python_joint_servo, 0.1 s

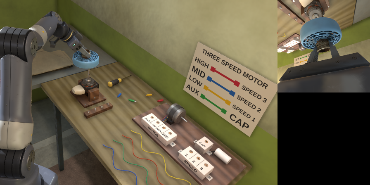R joints -9 32 63 -41 68 -106, 643 -41 271, 41 -55 -73, 81 59 1, 38. Torso joints 411. Base. Camera -387 -394 869, 80 5 -60, 17 -98 14
arm.servo_j([-0.163, 0.552, 1.099, -0.711, 1.191, -1.857])
arm.gripper.move(0.038)
torso.move(0.411)
base.move(0.000, 0.000, 0.000)

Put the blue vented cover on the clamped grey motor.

arm.servo_j([-0.158, 0.558, 1.113, -0.716, 1.176, -1.843])
arm.gripper.move(0.028)
